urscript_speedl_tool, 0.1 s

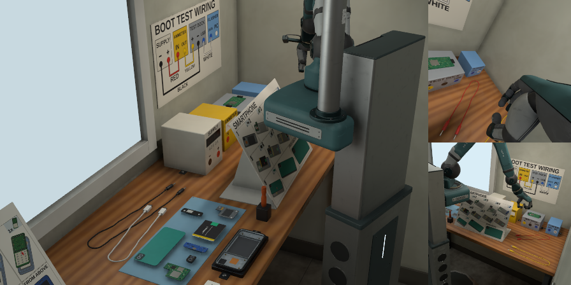R 293 668 1903, -6 100 -2, 11 2 99, 8, tips 18 30 106, 18 62 107, 6 43 74. Base. Camera 1755, -2 45 89, 100 4 0

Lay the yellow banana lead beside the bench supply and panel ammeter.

speedl(in_tool([-0.160, 0.134, 0.158, -0.07, 0.21, 0.63]), a=5)
rq_move(246)
set_thumb([0.000, -0.053, 0.034])
set_index([-0.012, 0.074, 0.044])
set_middle([-0.003, -0.002, 0.037])
set_base([0.000, 0.000, 0.00])
